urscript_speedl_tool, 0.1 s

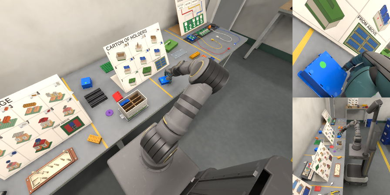R 149 652 617, 0 100 0, -33 0 94, 39, tips 12 4 104, 12 74 105, 5 37 60. Base. Head -40 55. Camera 1466, 0 82 58, 100 0 0

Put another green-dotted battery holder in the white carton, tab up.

speedl(in_tool([0.004, 0.003, -0.080, 0.00, -0.28, 0.00]), a=5)
rq_move(145)
set_thumb([0.000, 0.000, 0.000])
set_index([0.000, 0.000, 0.000])
set_middle([0.000, 0.000, 0.000])
set_base([0.000, 0.000, 0.00])
set_head([0.00, 0.00])
